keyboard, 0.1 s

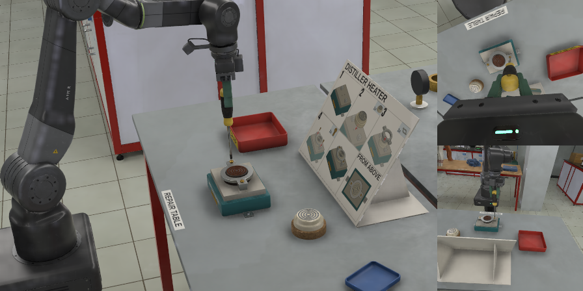R -30 747 1704, 2 100 0, 0 0 100, 31. Base. Camera 1007, -3 46 89, 100 7 0

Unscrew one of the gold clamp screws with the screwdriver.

> e12 x31
